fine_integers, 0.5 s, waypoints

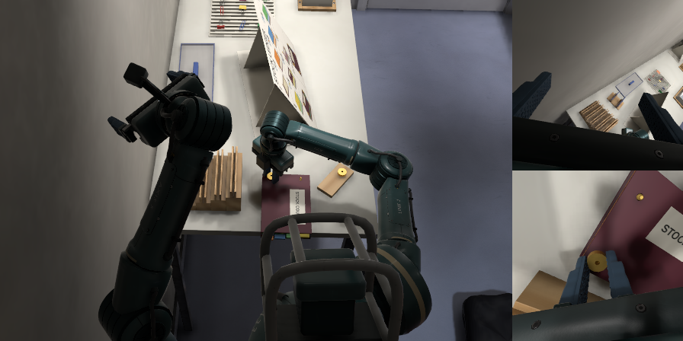R 525 -257 48, 1 0 -100, -99 -16 -1, 22. L 411 91 651, 85 4 -52, 16 -97 17, 110. Base. Camera -208 305 1331, 48 -34 -81, -55 -83 1
52532,-25683,4819,-23840,20366,-133,2249,41119,9118,65078,26559,3413,14908,11000,0,0,0

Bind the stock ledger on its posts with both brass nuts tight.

52528,-25685,4827,-8793,30063,0,1739,41151,9132,65038,26557,3414,14911,11000,-47,-1,3
